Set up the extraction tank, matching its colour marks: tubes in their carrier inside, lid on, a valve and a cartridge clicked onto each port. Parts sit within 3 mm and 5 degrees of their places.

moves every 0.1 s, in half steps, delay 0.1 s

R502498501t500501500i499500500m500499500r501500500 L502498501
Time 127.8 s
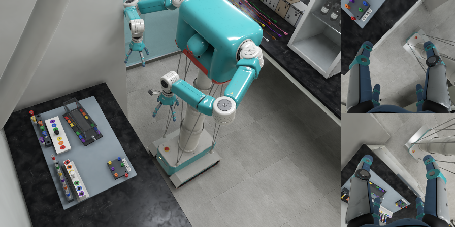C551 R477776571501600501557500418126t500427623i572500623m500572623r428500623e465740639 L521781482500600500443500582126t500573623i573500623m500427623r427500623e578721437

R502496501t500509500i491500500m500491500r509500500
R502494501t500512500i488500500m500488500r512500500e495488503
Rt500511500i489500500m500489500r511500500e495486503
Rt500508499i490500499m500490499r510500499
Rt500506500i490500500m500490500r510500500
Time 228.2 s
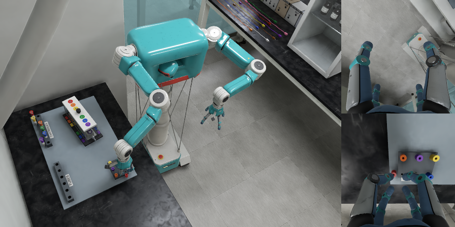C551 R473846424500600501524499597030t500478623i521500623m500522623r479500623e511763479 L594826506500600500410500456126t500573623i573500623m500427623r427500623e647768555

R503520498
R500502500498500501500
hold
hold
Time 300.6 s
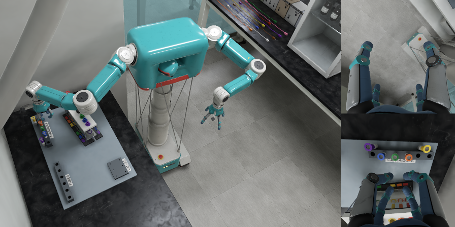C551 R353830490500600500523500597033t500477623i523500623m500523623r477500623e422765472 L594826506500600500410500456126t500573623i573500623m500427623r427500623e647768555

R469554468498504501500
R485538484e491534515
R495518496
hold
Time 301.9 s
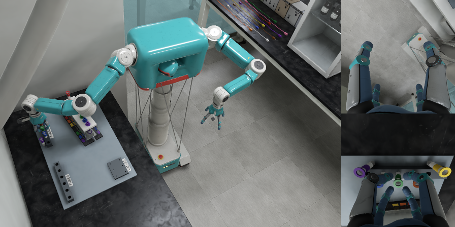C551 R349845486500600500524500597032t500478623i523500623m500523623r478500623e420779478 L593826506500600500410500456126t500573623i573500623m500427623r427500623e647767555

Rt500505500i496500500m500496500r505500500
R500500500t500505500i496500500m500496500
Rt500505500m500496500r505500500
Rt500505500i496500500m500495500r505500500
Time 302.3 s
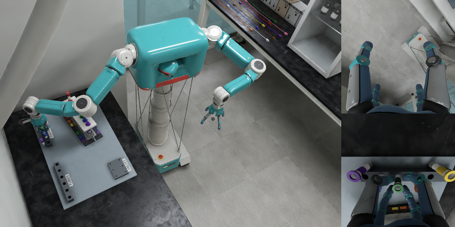C551 R349848486500600500524500597020t500484623i519500623m500518623r483500623e420782479 L594826506500600500410500456126t500573623i573500623m500427623r427500623e647768555

Rt500505500i496500500m500495500r505500500
Rt500505500i496500500m500495500r505500500
Rt500505500i496500500m500495500r505500500
R499488503t500500499i496500501m500500499r505500500
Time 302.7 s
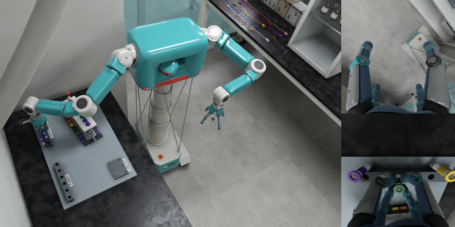C551 R349848486500600500524500597011t500490624i514500623m500514624r488500623e420782479 L594826506500600500410500456126t500573623i573500623m500427623r427500623e647768555

R499468503i498500500m500500499r500500499e504504499
R504446502t500509495i491500495m500488494r511500494e510500493
R517430503500498500500t500518490i480500486m500476486r522500485
R536422507500496500500t500524485i471500477m500467477r531500476
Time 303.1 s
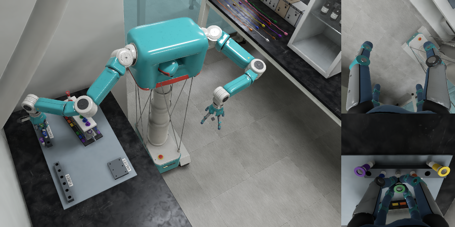C551 R349840486500600500524500597009t500491623i512500623m500513623r489500623e422780477 L593826506500600500410500456126t500573623i573500623m500427623r427500623e647768555

R561424512500494500500t500523484i471500477m500468476r531500475
R580434516500492500500i472500478m500468476e568472458
R590442520500492500500e573472462
R593446520499494498500i472500479e573478469
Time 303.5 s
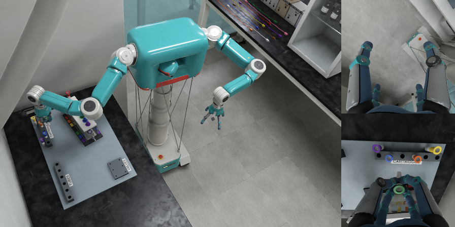C551 R364825489499600500519500598007t500492623i511500622m500512623r490500623e436774468 L594826506500600500410500456126t500573623i573500623m500427623r427500623e647767555

R593446520501494497500e572482474
R590446520502494499500e572466474
R590446520500494500500e573442473
R593448520499492498500e572440479
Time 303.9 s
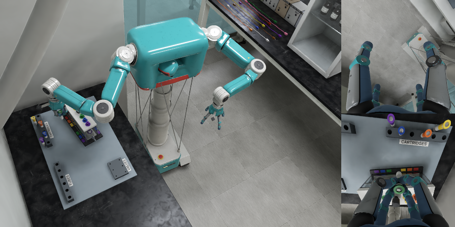C551 R381816492499600500515500599007t500492623i511500622m500512623r490500623e448770464 L593826506500600500410500456126t500573623i573500623m500427623r427500623e647768555

R593450520501492497500e573456488
R580462519502494499500e569456493
R558486515e553460496
R533502510
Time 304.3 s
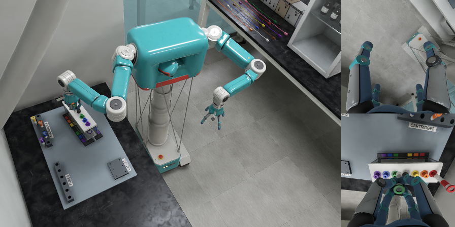C551 R402805496499600500510500600007t500492623i511500622m500512623r490500623e466756461 L594826506500600500410500456126t500573623i573500623m500427623r427500623e647767555

R512504504
hold
R498498501499498498500
hold
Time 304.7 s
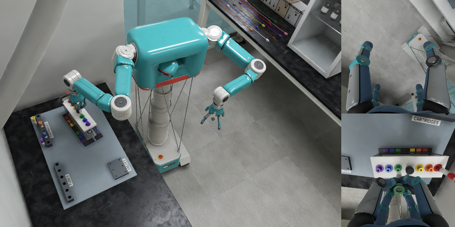C551 R405806497500600500510500600007t500492623i511500622m500512623r490500623e468756461 L593826506500600500410500456126t500573623i573500623m500427623r427500623e647768555

R498498501500500500500
R500502500
R502510499
R503516501502500499500
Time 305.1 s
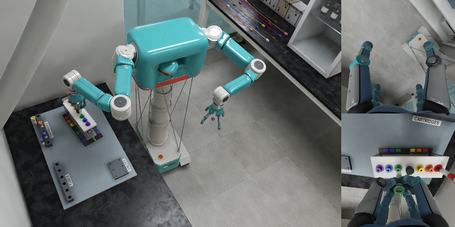C551 R405807497500600500509500600007t500492623i511500622m500512623r490500623e468757461 L594826506500600500410500456126t500573623i573500623m500427623r427500623e647767555

R500518500
R498516501
R498512501
R498508501
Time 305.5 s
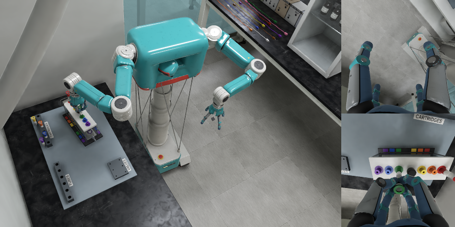C551 R405811497501600501509499600007t500492623i511500622m500512623r490500623e468759461 L594826506500600500410500456126t500573623i573500623m500427623r427500623e647767555

hold
hold
hold
hold
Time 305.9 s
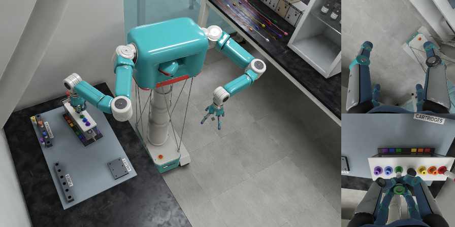C551 R405811497500600501509499600007t500492623i511500622m500512623r490500622e468759461 L594826506500600500410500456126t500573623i573500623m500427623r427500623e647767555

R500506500
R500510500
R498514501
R498516501
R498520501499500498500
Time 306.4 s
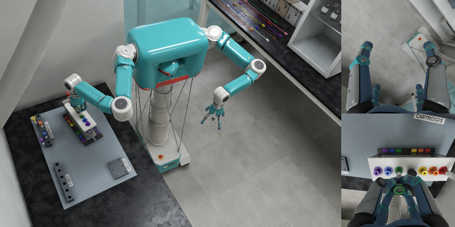C551 R405813497500600501509499600007t500492623i511500622m500512623r491500622e468760461 L594826506500600500410500456126t500573623i573500623m500427623r427500623e647768555

R500518500
R501522502
R500526500
R500530500
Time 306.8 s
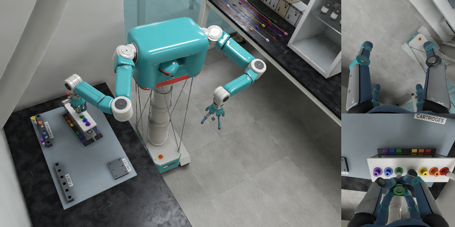C551 R405813497500600500509500600007t500492623i511500622m500512622r491500622e468760461 L594826506500600500410500456126t500573623i573500623m500427623r427500623e647767555

R497500499500500500500
hold
hold
hold
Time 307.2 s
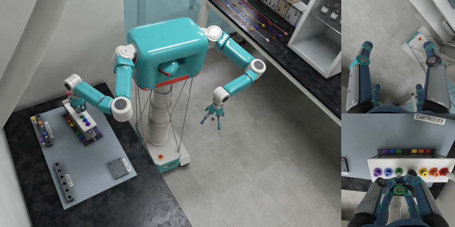C551 R405813496500600500509500600007t500492623i511500622m500512623r491500622e468760461 L593826506500600500410500456126t500573623i573500623m500427623r427500623e647768555

hold
R498504501
R501504502501500497500t500520487i475500483m500472481r526500481
R501502502t500509495i488500494m500487493r512500493
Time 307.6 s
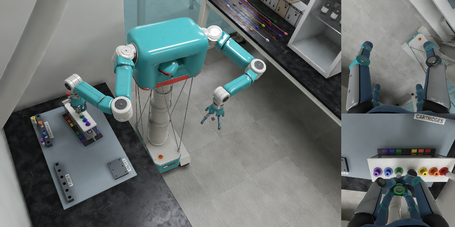C551 R405813497500600500509500600007t500492623i511500622m500512623r491500622e468760461 L594826506500600500410500456126t500573623i573500623m500427623r427500623e647767555

R498498501t500499500i501500500m500501500r499500500
Rt500498500i502500500m500502500r498500500
Rt500497500i503500500m500503500r498500500
Rt500497500i503500500m500503500r497500500
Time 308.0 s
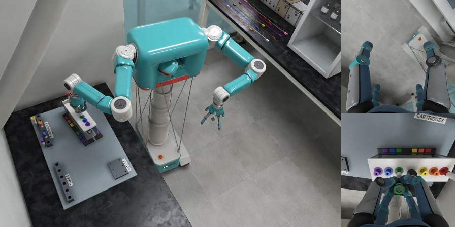C551 R405813497501600500509500600013t500489623i514500622m500515623r488500623e468759461 L594826506500600500410500456126t500573623i573500623m500427623r427500623e647767555

Rt500487500i511500500m500510500r489500500
Ri511500501
Rt500491500i507500501m500506500
hold
R500496500
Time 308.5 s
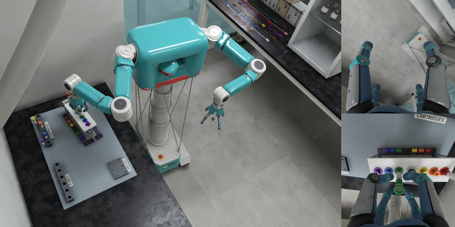C551 R405813497501600500509500600032t500478623i523500623m500523623r479500623e468760461 L594826506500600500410500456126t500573623i573500623m500427623r427500623e647767555

R500480500
R498460501
R491440504
R477430505
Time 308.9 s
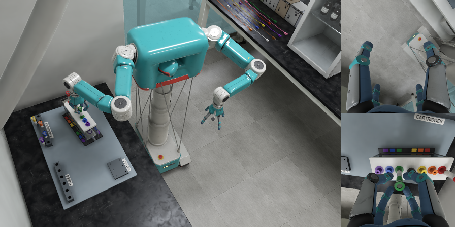C551 R405807496501600500509500600033t500477623i523500623m500523623r477500623e467755460 L594826506500600500410500456126t500573623i573500623m500427623r427500623e647767555

R448456505
R419496508
R405528508
R405542508500498500500
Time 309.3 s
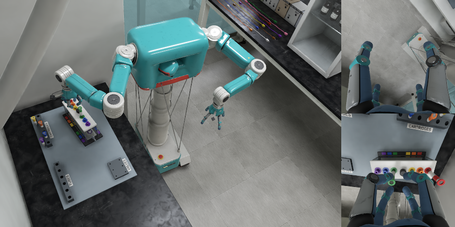C551 R392801498501600500509499600033t500477623i523500623m500523623r477500623e451753461 L594826506500600500410500456126t500573623i573500623m500427623r427500623e647767555

R409548507
R411548506499500503500
R409548507499500503500
R409548507
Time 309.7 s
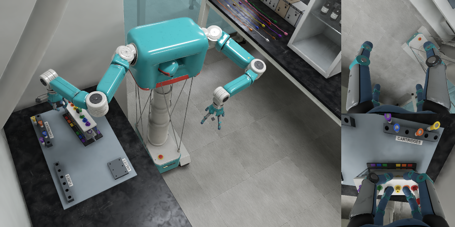C551 R375811499501600500508499600033t500477623i523500623m500523623r477500623e438757464 L594826506500600500410500456126t500573623i573500623m500427623r427500623e647767555

R409548507
R409550507
R409550507
R410548509501498502500
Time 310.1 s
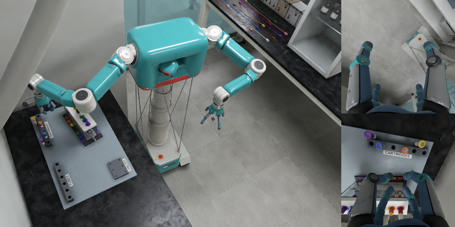C551 R355822500501600500508500600033t500477623i523500623m500523623r477500623e421761472 L594826506500600500410500456126t500573623i573500623m500427623r427500623e647767555

R412548508e433542561
R415552506e438562572
R437550506498500501500e455564566
R464542504e476550547
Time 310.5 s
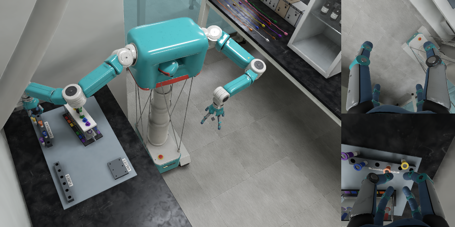C551 R336832501500600501508499600033t500477623i523500623m500523623r477500623e406770485 L594826506500600500410500456126t500573623i573500623m500427623r427500623e647767555

R487526502e489530524
hold
hold
hold
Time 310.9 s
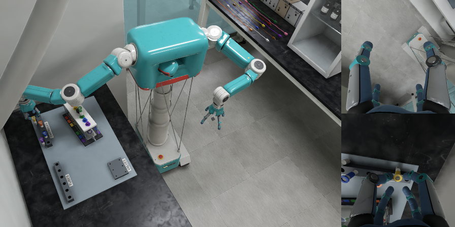C551 R331839502500600500508500600033t500477623i523500623m500523623r477500623e403777492 L594826506500600500410500456126t500573623i573500623m500427623r427500623e647768555

R499510503e502516506
R501524502e503530512
R501530502e504536517
R500530500t500505500i496500500m500496500r503500500e502534518
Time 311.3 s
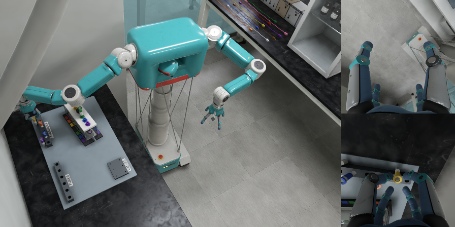C551 R331842502500600500508500600033t500477623i523500623m500523623r477500623e403782494 L593826506500600500410500456126t500573623i573500623m500427623r427500623e647767555

R498528501i495500500r504500500e502528518
R500524500t500505500i495500500m500495500e500522514
R501514502t500505500i495500500m500495500r504500500
Rt500505500i495500500m500495500r504500500
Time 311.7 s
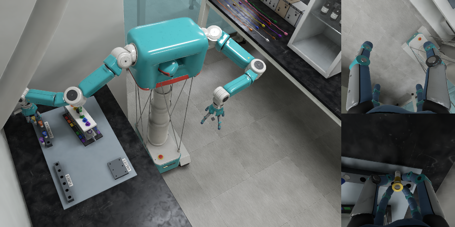C551 R331848502500600500508500600025t500482623i520500623m500520623r480500623e403786497 L593826506500600500410500456126t500573623i573500623m500427623r427500623e647768555

Rt500505500i495500500m500495500r504500500
Rt500505500i494500500m500495500r504500500
Rt500505500i494500500m500495500r504500500
Rt500505500i494500500m500495500r504500500
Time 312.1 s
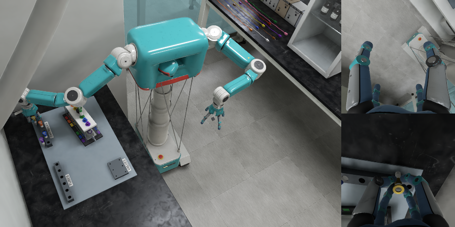C551 R331848502500600500508500600013t500488623i514500624m500514623r484500623e404787497 L594826506500600500410500456126t500573623i573500623m500427623r427500623e647768555

R498494501t500501500m500499500r504500501
R498478501t500500499i499500499m500500499r505500500e500500500
R500458500t500502499i497500499m500497499r502500500e504498495
R509438503t500511495i486500493m500486494r511500494e511494483
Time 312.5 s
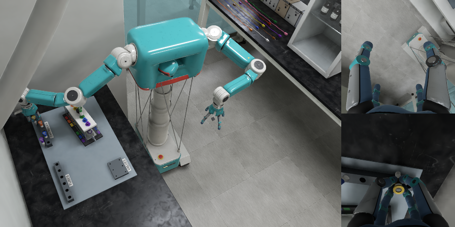C551 R331846502500600500508500600012t500488624i512500625m500514624r487500624e404786497 L593826506500600500410500456126t500573623i573500623m500427623r427500623e647767555

R521428503t500518490i475500484m500476486r520500486
R545426506t500519489i473500482m500474483r523500484
R567432511t500520487i472500479m500472480r525500482e551486443
R583440513t500518488i473500481m500474482r523500484
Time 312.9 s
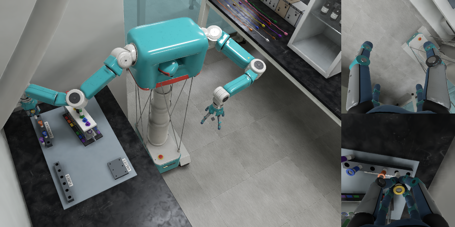C551 R336833503500600500508500600008t500491623i510500624m500512624r489500622e408785490 L593826506500600500410500456126t500573623i573500623m500427623r427500623e647768555

R587446512t500520486i471500478m500471479r525500481e559484444
R588448514t500522485i468500476m500469477r528500479e559464440
R589448515500502500500t500523484i467500474m500468475r529500478e557438438
R589448515e557422441
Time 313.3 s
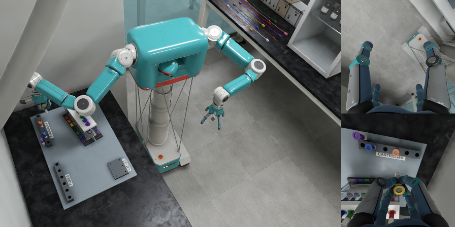C551 R354821505499600500508500600007t500491623i510500624m500512623r489500622e421780478 L593826506500600500410500456126t500573623i573500623m500427623r427500623e647768555

R588450516e555418449
R588450516e554438462
R588450516e556442468
R589454515501502497500e556456475
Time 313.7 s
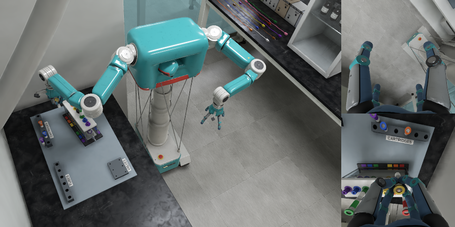C551 R376809509499600500508500600007t500491623i510500624m500512623r489500622e436761465 L594826506500600500410500456126t500573623i573500623m500427623r427500623e647768555

R585464516
R560492511
R533516507
R514516503t500520486i470500477m501470478r526500481
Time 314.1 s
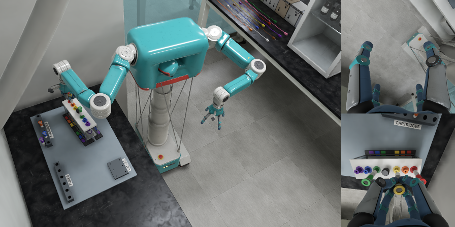C551 R391804511500600500509500600007t500491623i510500624m500512623r489500622e444759462 L594826506500600500410500456126t500573623i573500623m500427623r427500623e647768555

Rt500516490i475500483m501475484r521500486
Rm501475484
Rm501475484
Rm501475484
hold
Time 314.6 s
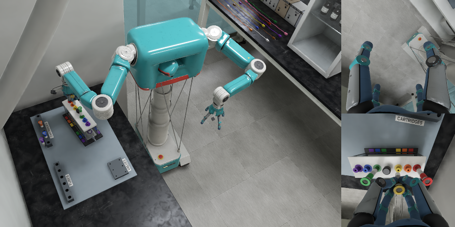C551 R393806511500600500509500600007t500491623i510500624m500512623r489500622e446760462 L593826506500600500410500456126t500573623i573500623m500427623r427500623e647768555

R498504501501500502500
R498512501503500508500
R498516501503500508500
R500516500502500503500
R500516500
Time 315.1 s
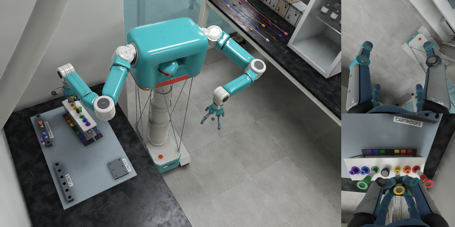C551 R393809511496600502509499600007t500491623i510500624m500512623r489500622e448762462 L594826506500600500410500456126t500573623i573500623m500427623r427500623e647768555

R498514501m501475484
R501508502m501475484
R501506502t500519488i472500480m501472481r524500484
Rt500521486i470500477m501470478r526500481
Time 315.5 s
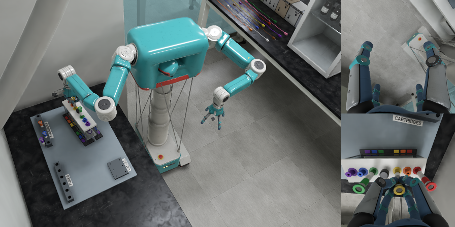C551 R393811511496600502509498600007t500491623i510500624m500512623r489500622e449763462 L594826506500600500410500456126t500573623i573500623m500427623r427500623e647768555

Rt500522484i467500473m501467474r529500477
Rm501467474r529500478
Rm501468474
R502506499m501468475
R502510499m501468475
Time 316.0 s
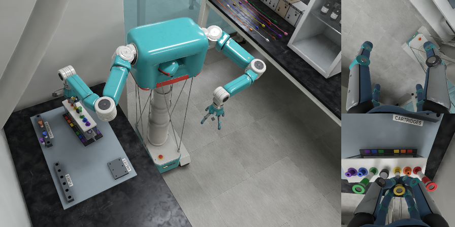C551 R393811511496600502509498600007t500491623i510500623m500512623r489500622e449763462 L594826506500600500410500456126t500573623i573500623m500427623r427500623e647768555

R502514499m501468475
R500516500m501468476
R500520500m501468475
R497520499m502468475
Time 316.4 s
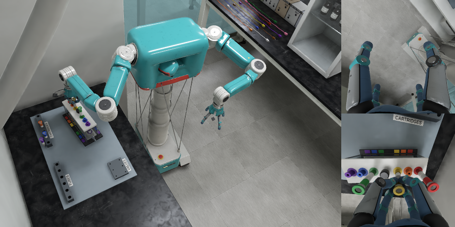C551 R393813511496600502509498600007t500491623i510500623m500512623r489500622e450764462 L594826506500600500410500456126t500573623i573500623m500427623r427500623e647768555

R500522500
R500526500
R500530500
R496500501500500500500
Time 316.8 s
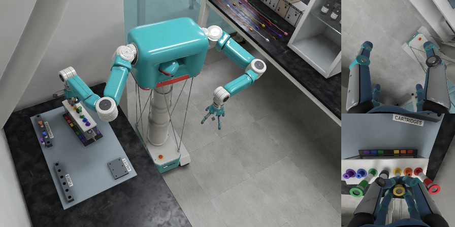C551 R393813511495600502510498600007t500491623i510500623m500511623r490500622e450764462 L594826506500600500410500456126t500573623i573500623m500427623r427500623e647768555

R497500499
hold
hold
hold
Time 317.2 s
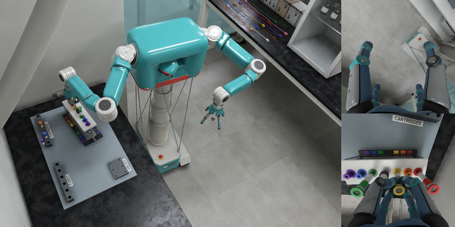C551 R393813511495600502510498600007t500491623i510500623m500511623r489500622e450764462 L594826506500600500410500456126t500573623i573500623m500427623r427500623e647768555

hold
R500500500501500497500t500521486i470500477m500471478r527500480
R500498500t500510495i485500492m500485493r513500493
R498498501t500499500i500500501m500500501r500500501
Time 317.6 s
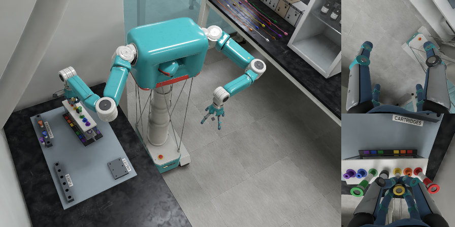C551 R393813511496600503510498600007t500491623i510500623m500512623r489500622e450764462 L594826506500600500410500456126t500573623i573500623m500427623r427500623e647768555

Rt500498500i501500500m500501500r499500500
Rt500497499i502500499m500502499r498500499
Rt500497499i503500499m500503499r497500499
Rt500490500i511500499m500510499r490500500
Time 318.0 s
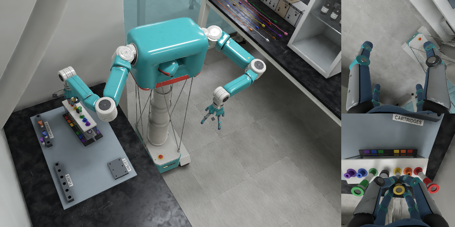C551 R393813511496600503510498600012t500488623i512500624m500514624r487500623e450764462 L594826506500600500410500456126t500573623i573500623m500427623r427500623e647768555

Rt500489500i513500499m500512499r486500500
Ri509500500m500508500r491500501
Rt500496500m500503501r496500501
Rm500500501
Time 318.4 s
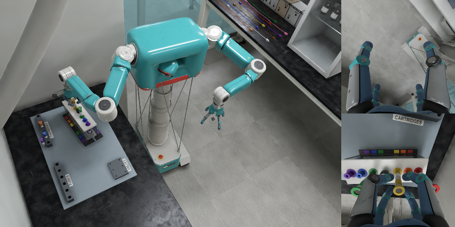C551 R393813511496600503510498600033t500477623i523500623m500524623r476500623e450764462 L594826506500600500410500456126t500573623i573500623m500427623r427500623e647768555

R499494503
R501476502
R498452501
R489428498497502499500
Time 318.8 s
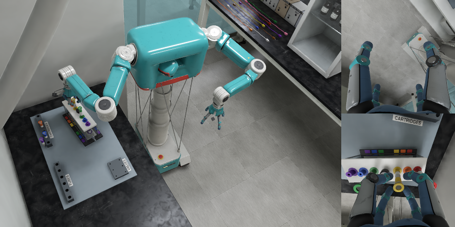C551 R393808511496600503510498600033t500477623i523500623m500523623r476500623e449761462 L594826506500600500410500456126t500573623i573500623m500427623r427500623e647768555

R474422493499504498500e473442499
R446464483499506498500e463448503
R420518476499506498500e453482509
R411554475499506498500e443508516
